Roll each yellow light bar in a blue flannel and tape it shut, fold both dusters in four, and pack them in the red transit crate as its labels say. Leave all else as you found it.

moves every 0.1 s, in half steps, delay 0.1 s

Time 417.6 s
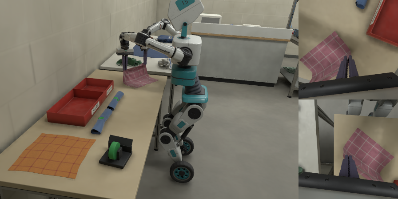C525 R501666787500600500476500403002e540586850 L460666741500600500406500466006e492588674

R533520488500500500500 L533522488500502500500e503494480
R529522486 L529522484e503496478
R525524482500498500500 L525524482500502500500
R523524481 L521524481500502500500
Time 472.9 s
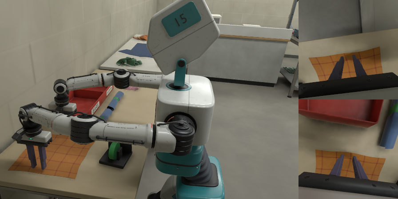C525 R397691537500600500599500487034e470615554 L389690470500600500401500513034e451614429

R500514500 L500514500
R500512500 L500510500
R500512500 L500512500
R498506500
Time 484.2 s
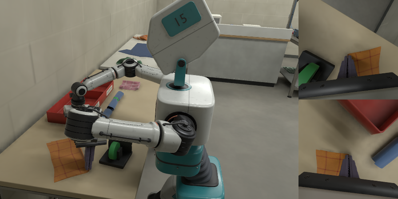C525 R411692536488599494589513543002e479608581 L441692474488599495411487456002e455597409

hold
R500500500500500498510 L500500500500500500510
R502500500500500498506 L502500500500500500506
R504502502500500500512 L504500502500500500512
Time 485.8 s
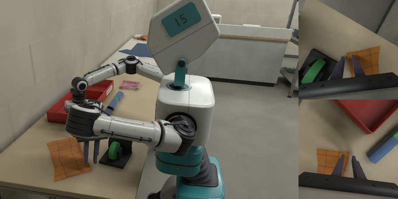C525 R414684537491600496590510542028e480602582 L443684475492600496409491459028e456592407

R511482487498524498500 L463482490498522498500
R513488483498530498504 L451488489498528498503
R515490481498534498500 L447492487498534498500
R515492481496534498500e502486498 L445492487498536500500
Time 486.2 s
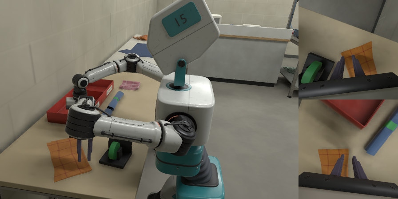C525 R417680534491600496597509523032e481600582 L434680473493600496403492476028e456594405

R515492481496534498500e502482496 L443492487498536500500
R515492481496534498500 L445492487496534500500
R515494479496536498500 L447494491496534500500
R513496479496536500503 L450496497498536500500
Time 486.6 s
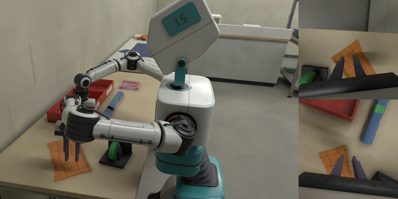C525 R420678529491600496600509496032e481597581 L422678471493600496400493503031e456596406

R511498477496534500500 L454498501498536500500e495504516
R511500475496534498500 L458502505496536500503
R510504473496536498500 L463504510496536500500
R510506471496536498500 L467508516496536500500
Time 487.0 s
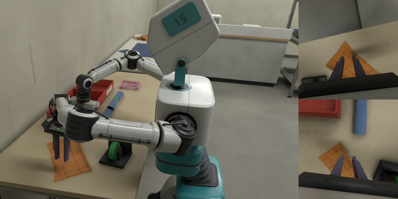C525 R422678524490599495595508469034e481596579 L412678471492600496405494530034e454598411

R508508471496534498500 L471510522496534500500
R506510470496534500500e493494482 L476510526498534500500
R506514470496534500500e493494480 L476514528498536500500
R506512470494534498500e493494480 L476514528496536500500
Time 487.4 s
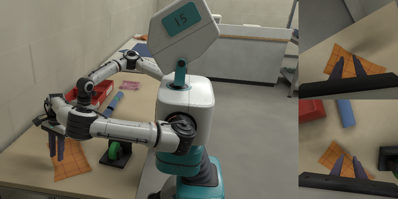C525 R424680518489599495585506448035e479595576 L406680475492600496415496552034e453601417

R506512468494536498500e493498482 L478514527496536500500
R506512470496536500500 L476512528498534500500
R508512467496534500500 L476514528498534500500
R506512470496534498500 L478516529498536500500
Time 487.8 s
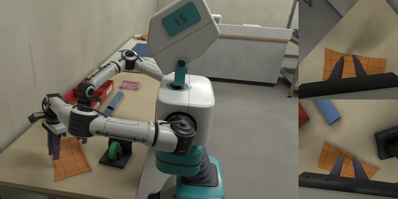C525 R425683510488599494565504424035e477595571 L400684482492600495434498575034e452606428

R506512470494534498500 L478514529496536500500
R506512472494532500500 L478512527496532500500
R505508482498520500500 L487508517498520500500
hold
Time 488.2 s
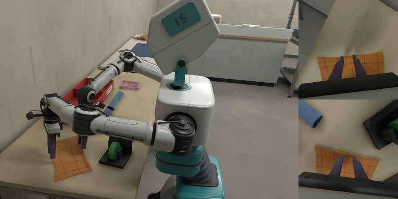C525 R427685504487599494545500411035e475595567 L396687488491600495455501589034e452610437

hold
hold
hold
hold
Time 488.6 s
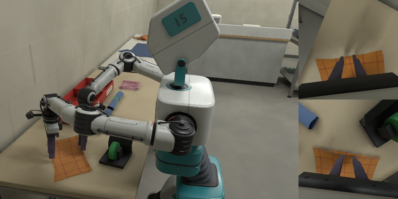C525 R427686504487599494544500410035e475595567 L396687488491599495456500590034e452610437

R492508500 L498502502
R486516501500498498500 L498506502500496500500
R484520501500496498500 L498510502
R484518501500496498500e493510486 L498508502500496500500
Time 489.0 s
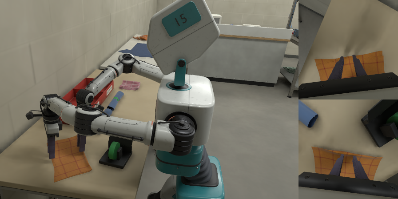C525 R424688504489599494545500411035e474598566 L395688489491599495455500589034e452611438

R488516501e495506488 L498506502
R492514498502498500500e495510490 L500506502
R496514500e496512494 L500508500
R498512500e498508498 L500506500
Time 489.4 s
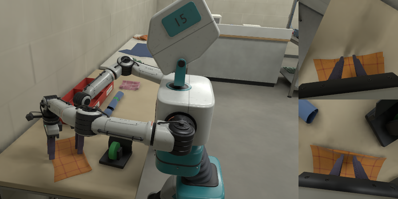C525 R423692504490599495547500412035e473600563 L395689489491599495454500589034e452612439

R498510500500500500497e500504500 L500506500
R500510500500500500509 L500506500
R504508502
R506504504
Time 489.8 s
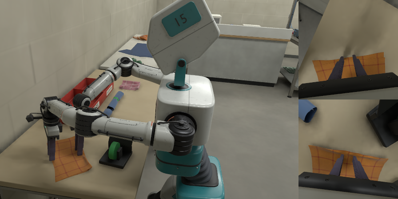C525 R423693504490599495547500412035e473601563 L395690489491599495454500589034e452612439

R506504504
R506504506500500500500
R508504506
R508504506 L500500500500498500500
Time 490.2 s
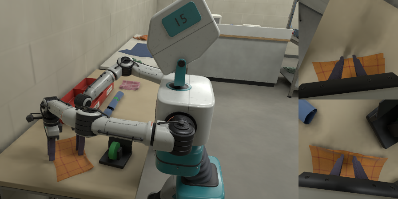C525 R424693505489599494547500412034e474600565 L395690489491599495454500589034e452613439

R506504504
hold
hold
R502504502500500500494
hold
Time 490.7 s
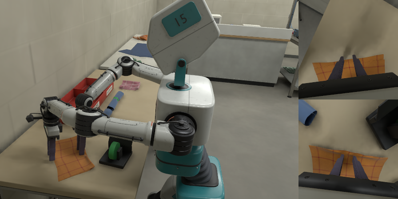C525 R424693505489599494547500412034e474600566 L395690489491599495453500588034e452613439

hold
R502504500
hold
hold
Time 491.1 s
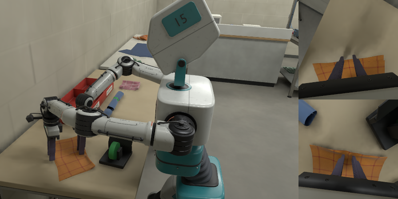C525 R424693505489599494547500412028e474600566 L395690489491599495453500588034e452612439

R502504500500500500496
hold
hold
R502504502500500498496
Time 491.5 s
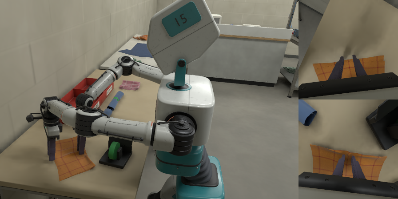C525 R424693505489599494547500412024e474600566 L395690489491599495453500588034e452612439

hold
hold
hold
R500504500500500500495
hold
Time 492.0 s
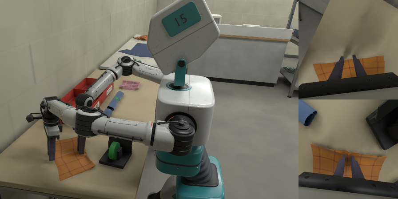C525 R425693505489599494547500412016e474600566 L395690489491599495453500588034e452612439

hold
hold
R502504500502500500496
hold
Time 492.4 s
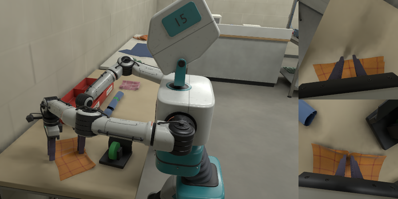C525 R424693505489599494547500412012e474600565 L395690489491599495453500588034e452612439

hold
hold
R502504502500500500497
R502504502500500500505
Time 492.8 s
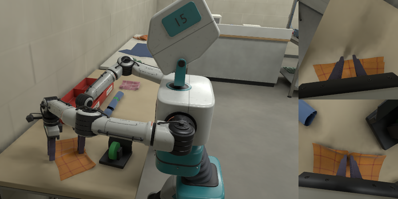C525 R425693505489599495547500412008e474600565 L395690489491599495453500588034e452612439

hold
hold
R500504500500500498506
hold
hold
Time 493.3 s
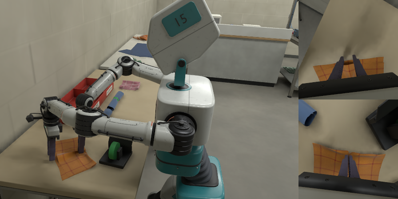C525 R425693505489599494547500412004e474600565 L395690489491599495453500588034e452612439

hold
R500504500500500500490
hold
hold
